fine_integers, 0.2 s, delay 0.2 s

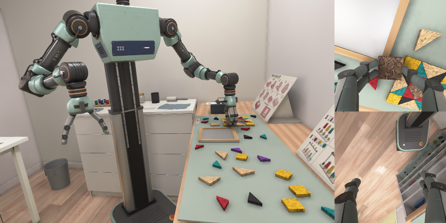R 285 -317 163, 0 0 -100, 0 100 0, 126, tips 0 -75 146, 12 74 147, -12 74 147. L 350 435 56, 0 0 -100, -88 48 0, 50, tips 0 34 145, 12 -33 146, -12 -33 146. Base. Camera 1026 -420 390, -82 53 -24, 56 83 -8
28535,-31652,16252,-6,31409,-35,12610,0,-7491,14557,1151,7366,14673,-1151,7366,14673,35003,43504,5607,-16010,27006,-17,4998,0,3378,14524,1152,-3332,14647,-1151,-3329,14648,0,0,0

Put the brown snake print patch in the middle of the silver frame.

28535,-31652,16250,-6,31410,-20,12610,0,-7487,14560,1152,7360,14675,-1151,7360,14675,35733,39775,5612,-11731,29143,-7,3538,0,2588,14373,1152,-2637,14547,-1151,-2634,14548,4,1,-3
